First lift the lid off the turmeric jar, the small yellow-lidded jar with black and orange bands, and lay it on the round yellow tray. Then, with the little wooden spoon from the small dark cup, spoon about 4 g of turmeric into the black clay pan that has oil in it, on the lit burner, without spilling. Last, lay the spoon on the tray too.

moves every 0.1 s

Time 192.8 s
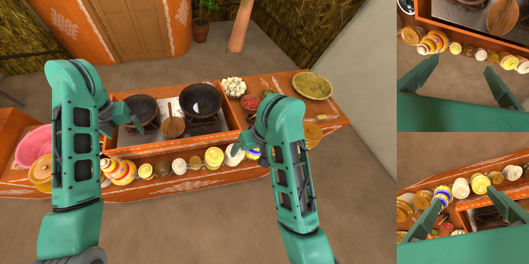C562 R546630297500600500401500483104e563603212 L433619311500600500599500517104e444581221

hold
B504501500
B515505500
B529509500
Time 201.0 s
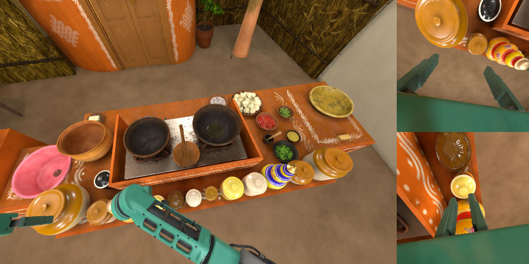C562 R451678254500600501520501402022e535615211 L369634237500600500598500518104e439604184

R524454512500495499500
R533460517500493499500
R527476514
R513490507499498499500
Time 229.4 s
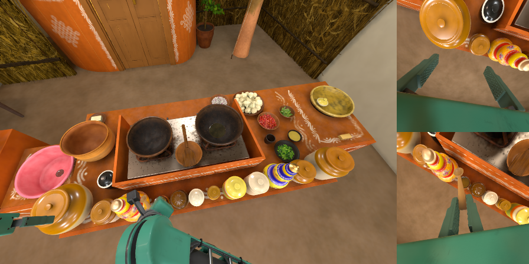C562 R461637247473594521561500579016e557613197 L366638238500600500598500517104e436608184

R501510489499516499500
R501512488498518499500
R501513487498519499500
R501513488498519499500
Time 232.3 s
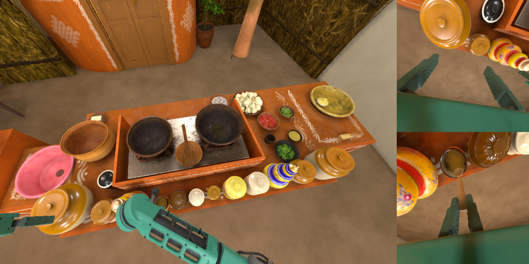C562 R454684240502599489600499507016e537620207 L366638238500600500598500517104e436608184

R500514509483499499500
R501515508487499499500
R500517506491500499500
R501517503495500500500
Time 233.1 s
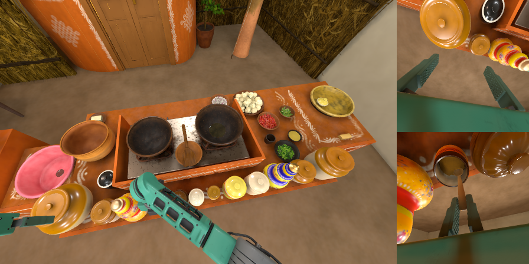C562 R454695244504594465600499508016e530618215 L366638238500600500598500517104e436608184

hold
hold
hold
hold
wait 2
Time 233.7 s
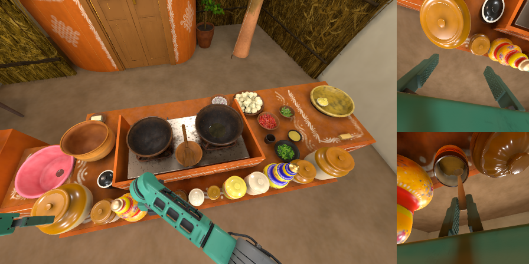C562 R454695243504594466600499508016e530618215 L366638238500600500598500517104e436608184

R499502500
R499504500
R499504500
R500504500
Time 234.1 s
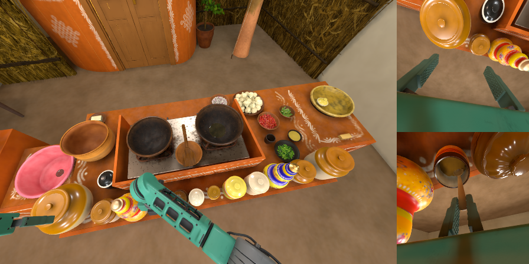C562 R454696244504594465600499508016e530618216 L366638238500600500598500517104e436608184

R500504500
R500504500
R500500500
hold
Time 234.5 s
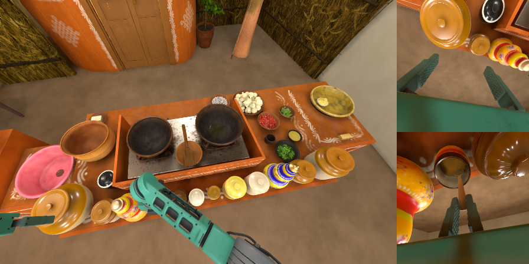C562 R454696244503594465600499508016e530618216 L366638238500600500598500517104e436608184

hold
hold
hold
hold
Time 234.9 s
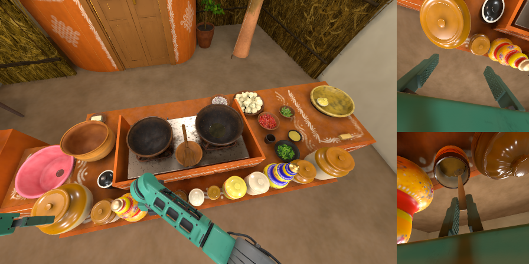C562 R454696243504594466600499508016e530618216 L366638238500600500598500517104e436608184

hold
hold
hold
hold
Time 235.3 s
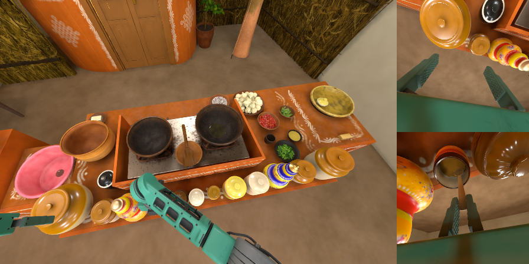C562 R454696244504594466600499508016e530618216 L366638238500600500598500517104e436608184

R499501502502502500500
R497501504505503500500
R497501505506504500500
R496502506507504501500
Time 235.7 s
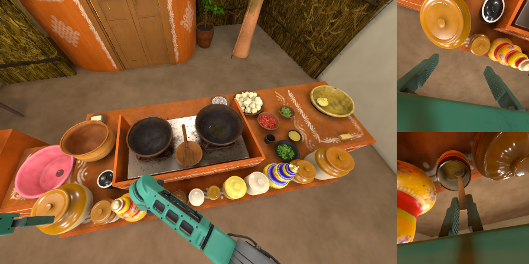C562 R453697245502596471600499504016e530619215 L366638238500600500598500517104e436608184

R496502507507505501500
R496502507507505500500
R496502508508505500500
R496503507508504501500
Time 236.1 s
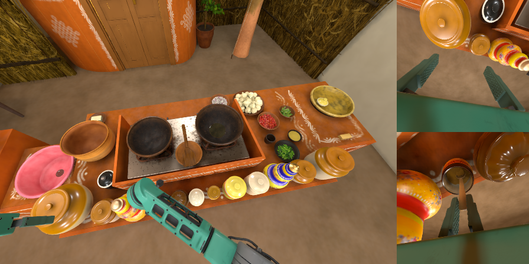C562 R451697248501598481600499497016e531620213 L366638238500600500598500517104e436608184

R497505504509503501500
R498507501511502501500
R499510497516501500500
R500512494519500500500
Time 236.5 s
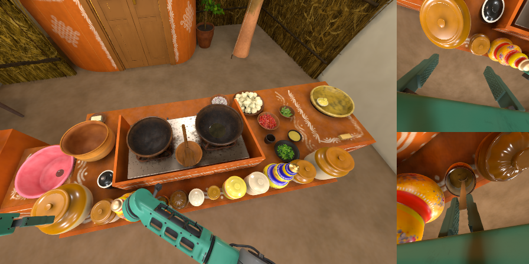C562 R450698247501600498600499494016e533622209 L366638238500600500598500517104e436608184

R501515492520500500500
R501517492520499500500
R502518494520499500500
R503519496519499500500
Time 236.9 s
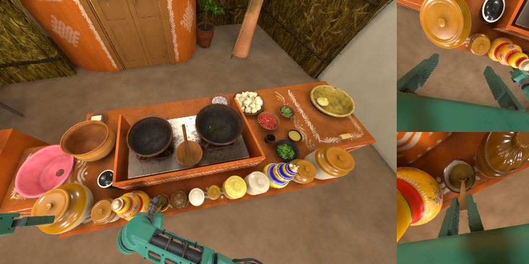C562 R449701244502597525600500494017e537625202 L366638238500600500598500517104e436608184

R503515498515499500500
R501505498512500500500
R500501498510500499500
R500500498509500499500
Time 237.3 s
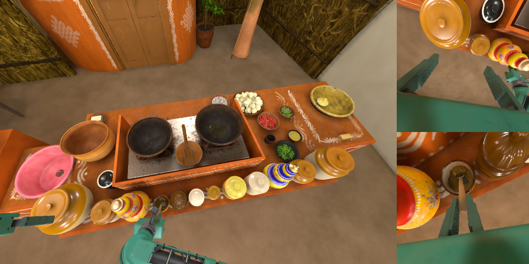C562 R450704243502591542600500494016e539627199 L366638238500600500598500517104e436608184

R499499497509500499500
R500499497509500500500
R500499496509500500500
R501500497508500500500
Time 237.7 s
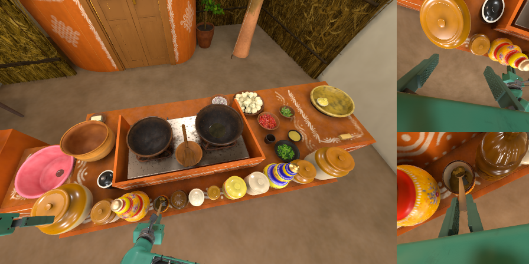C562 R450704242503585553600501494016e540627197 L366638238500600500598500517104e436608184

R500500496508500499500
R499500496509500499500
R499500496509500499500
R500501496509500500500
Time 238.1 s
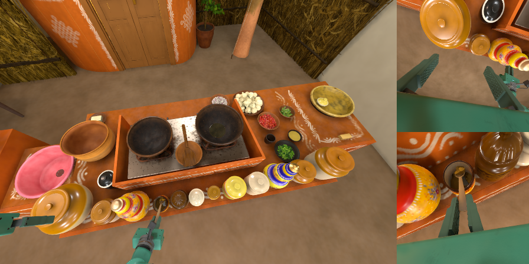C562 R450704241504577563600500494016e538628195 L366638238500600500598500517104e436608184

R500500496510500500500
R500501495512500499500
R500501495513500499500
R499501495513500500500
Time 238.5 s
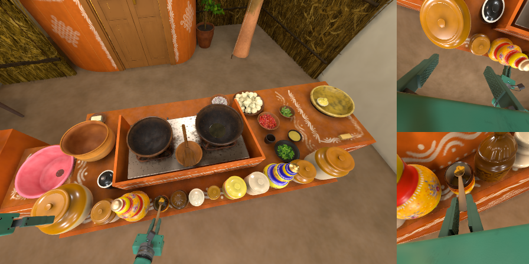C562 R450704239504566575600500494016e536628193 L366638238500600500598500517104e436608184

R500501495514500500500
R500500494514500499500
R499499494512500499500
R499499496509500499500
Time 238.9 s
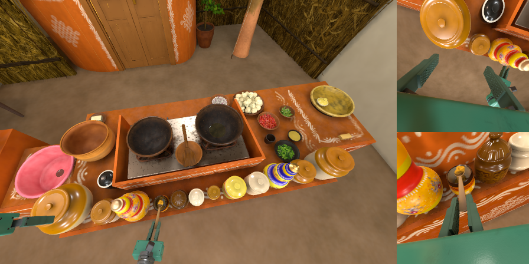C562 R449704237505551586600501494016e530627190 L366638238500600500598500517104e436608184

hold
R501500499502500500500
hold
hold
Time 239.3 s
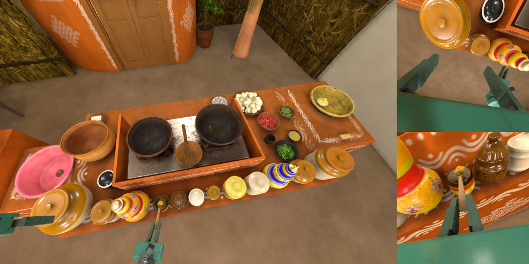C562 R450704236505548587600501494016e528626189 L366638238500600500598500517104e436608184

hold
hold
hold
R500497501503499500500
R501493501506497500500
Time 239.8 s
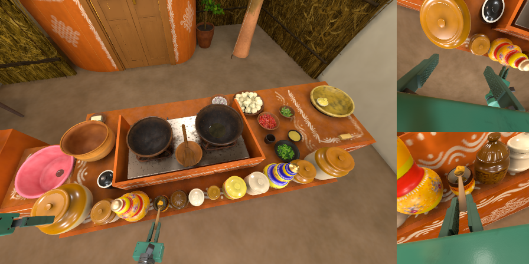C562 R450703236504547588600501495016e529626189 L366638238500600500598500517104e436608184

R503489502510495500500
R504486503513494500500
R503484504513495500500
R501480503510496500500
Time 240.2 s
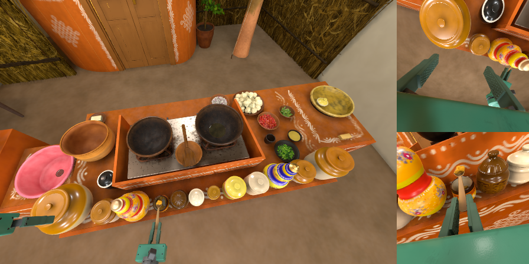C562 R451698238498533594600501502016e532628189 L366638238500600500598500517104e436608184

R500473504506497500500
R501465505502499500500
R502456509499501500500
R505450513498503500500
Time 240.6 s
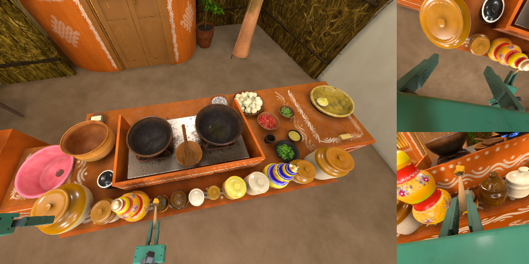C562 R451685240496530595600501504016e541629190 L366638238500600500598500517104e436608184

R515455523497505500500
R524465533498506500500
R531474540498506500500
R533478542499506500500
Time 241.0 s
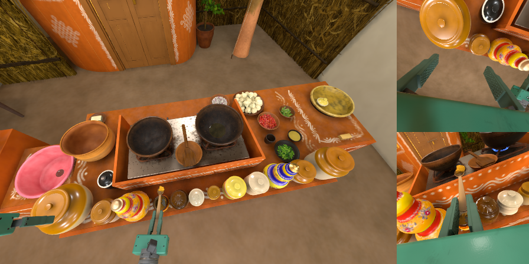C562 R460669252502534594600501498016e551629193 L366638238500600500598500517104e436608184

R534480542499507500500
R533481542498507500500e518495503
R533482542498507500500
R533484542498506500500
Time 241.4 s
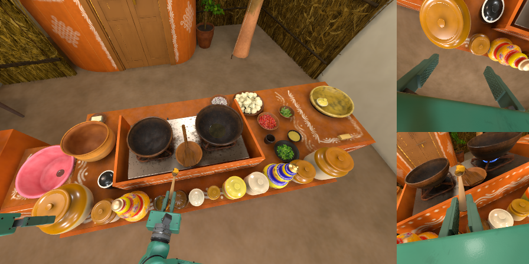C562 R473662269510537592599501488016e559628194 L366638238500600500598500517104e436608183

R534487543498506500500
R534489544498507500500
R534493545498507500500
R533496545498507501500
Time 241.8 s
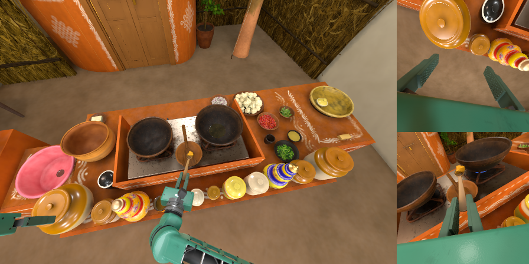C562 R487658287519540590598500479016e563628194 L366639238500600500598500517104e436608183

R534498546498507501500
R534500546497506501500
R533502546497506501500
R533502546497507501500
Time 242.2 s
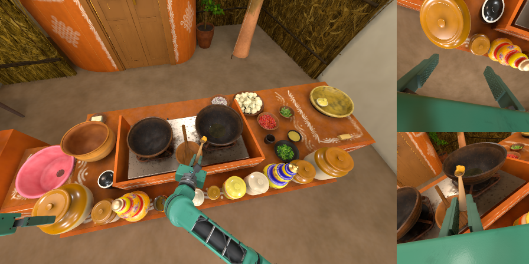C562 R501657306526544586596501470016e561628196 L366639238500600500598500517104e436608183

R532503545497507501500
R532502546497506501500
R532502545497505500500
R531502541497504498500
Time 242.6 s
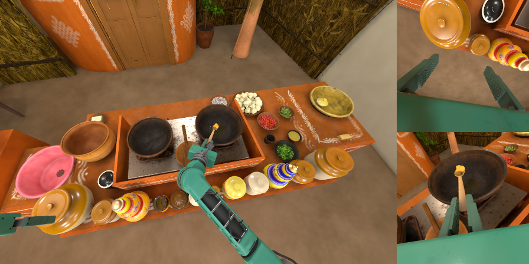C562 R515658324533547581592500462016e557628202 L366639238500600500598500517104e436608183

R525502528495499491500
R519503514492493484500
R514503502489487477500
R514502498487484474500
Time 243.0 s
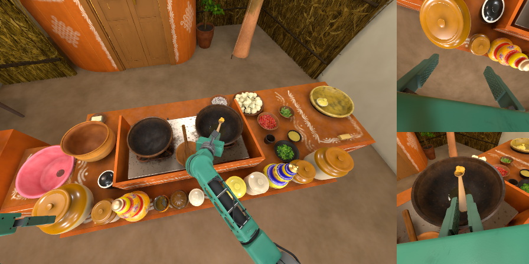C562 R524659332537549579593478470016e556627205 L366639238500600500598500517104e436608183

R514500497485481469500
R515497498484479466500
R514496500484478464500
R513494501483477463500
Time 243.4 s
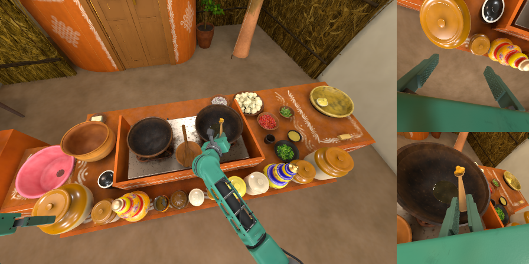C562 R530658331537549579576435505016e559625202 L366639238500600500598500517104e436608183

R511492503483477462500
R510491505483477463500
R507490507483477463500
R504488509483477463500
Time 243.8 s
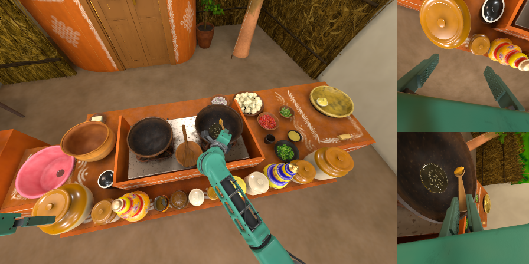C562 R534655333537549579526413542016e560623202 L366639238500600500598500517104e436608184

R501488510483477463500
R498488510483477463500
R495489511482477462500
R493491511483477463500
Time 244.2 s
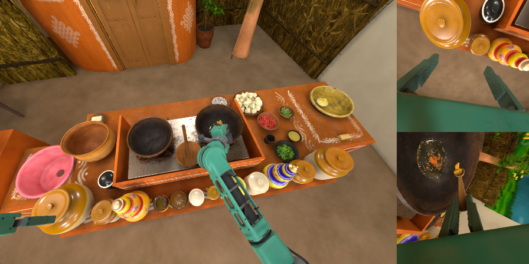C562 R533650337537549579465428561016e558619206 L366639238500600500598500517104e436608183

R490493510484478465500
R490495509485480468500
R490496508487482472500
R491498507489485476500
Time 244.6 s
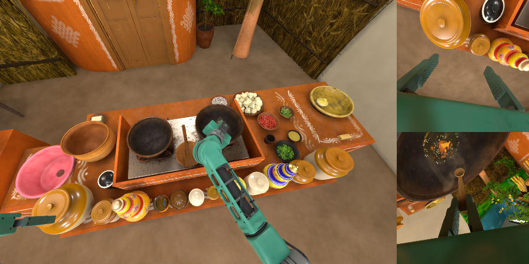C562 R529648341537549579423467556016e555616210 L366639238500600500598500517104e436608183

R492500505491488480500
R493501504493490484500
R495500503495493489500
R497500501496496493500
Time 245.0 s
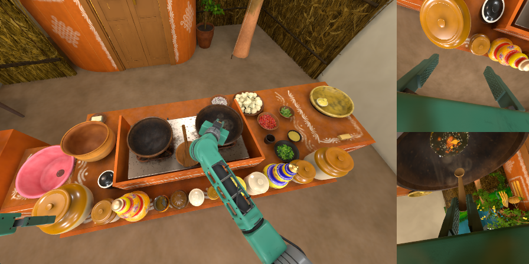C562 R526648343537549579411493545016e553614212 L366639238500600500598500517104e436608183

R498500500498498497500
hold
hold
R500500500500500500500
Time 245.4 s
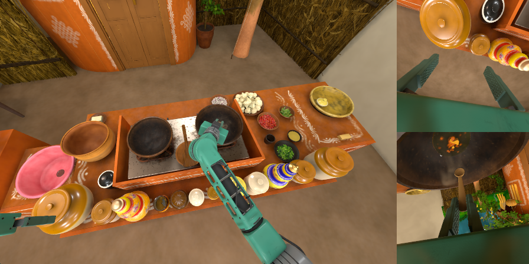C562 R526648343537549579410496544016e553614213 L366639238500600500598500517104e436608183

hold
R500499499501501501500
R501498497502503504500
R502496493504505508500
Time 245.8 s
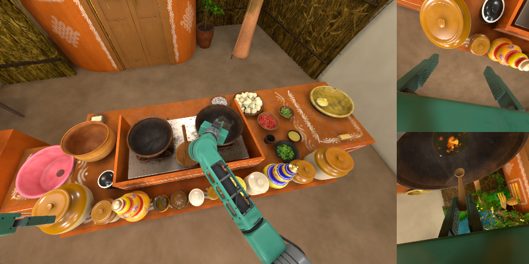C562 R526647342537549579411494545016e553614212 L366639238500600500598500517104e436608183

R502493490506508513500
R503491485508511518500
R502489481511515524500
R502490477513518528500
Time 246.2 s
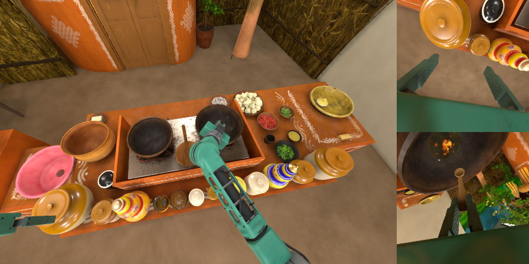C562 R527644337536549579423467555016e556615207 L366639238500600500598500517104e436608183

R501490474515520532500
R500491472515521533500
R497493471516521534500
R492495469515522534500
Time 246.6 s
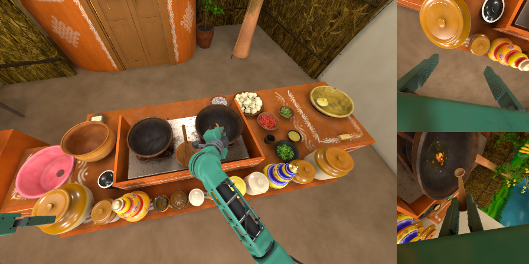C562 R527640325536549579466428560016e560618200 L366639238500600500598500517104e436608184

R486497467512522532500
R479500464506521530500
R471503459501520527500
R465504456496518524500
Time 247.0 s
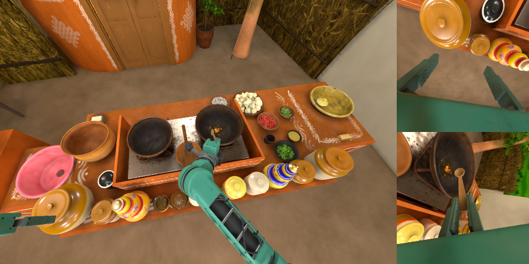C562 R519640310537556574517417554016e561619197 L366639238500600500598500517104e436608183

R462506455492516522500
R462507455490515521500
R463507455489514520500
R462507455489514520500
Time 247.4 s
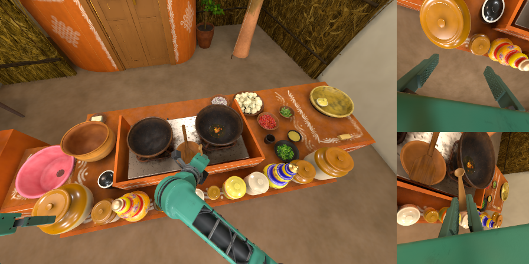C562 R504642292532574559551434555016e557617199 L366639238500600500598500517104e436608183

R462507455489514520500
R462506455490513520500
R463506455490513520500
R463508455490513520500
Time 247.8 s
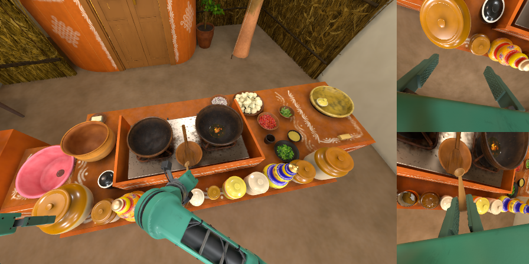C562 R489645274519588544577459549016e555617200 L366639238500600500598500517104e436608183

R464509457489513519500
R465513457490512518500
R466518459492511516500
R467526460493509514500
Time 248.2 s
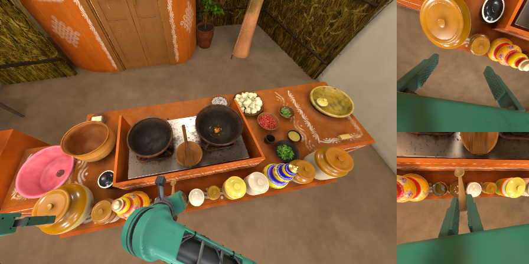C562 R475650256502595530592486537016e554620198 L366639238500600500598500517104e436608183

R469532464494507511500
R473538467496505508500
R476544471
R479545475499500502500
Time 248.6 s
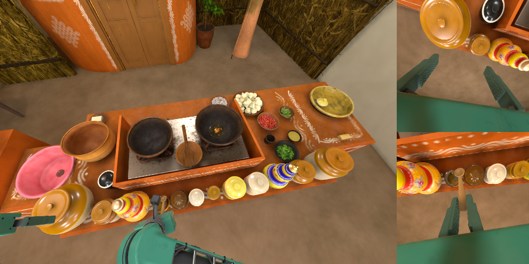C562 R465663244494597525595498530016e554626197 L366639238500600500598500517104e436608183

R481543479
R485536483
R490526488
R494515494
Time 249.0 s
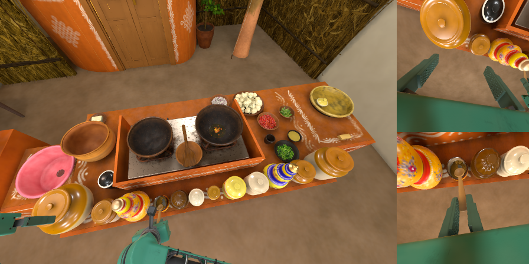C562 R458680236493597525595499530016e553628196 L366639238500600500598500517104e436608183

R497506498500500501500
hold
hold
hold
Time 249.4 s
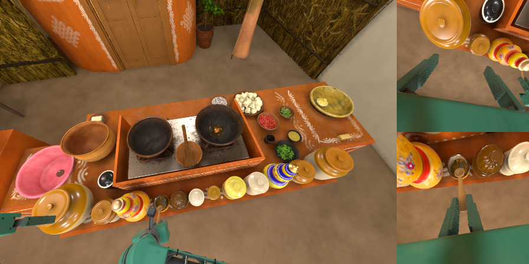C562 R457681235493597525595500530016e553629196 L366639238500600500598500517104e436608183

R498501502496499499500
R496503504492499498500
R493504507488498497500
R492505508484498495500
